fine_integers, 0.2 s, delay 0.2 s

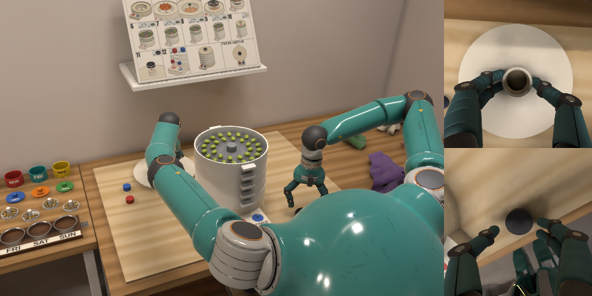R 374 -134 59, 1 0 -100, -50 -87 0, 62, tips 0 -40 145, 12 39 147, -12 39 146. L 765 192 43, 41 -1 -91, 0 -100 1, 43, tips 0 30 146, 12 -30 147, -12 -30 147. Base. Camera -452 499 874, 78 -34 -52, -39 -92 1
37450,-13440,5874,30338,-8099,141,6184,0,-4009,14548,1152,3891,14670,-1151,3879,14642,76503,19236,4324,30593,-38,6594,4326,0,3036,14566,1151,-2967,14685,-1151,-3034,14682,0,0,0

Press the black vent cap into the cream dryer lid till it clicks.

37451,-13445,5871,30339,-8098,138,6216,0,-4032,14549,1152,3939,14671,-1151,3870,14647,76169,19371,6258,30591,-42,6580,2656,0,2089,14350,1151,-2213,14550,-1152,-2176,14552,5,-12,0
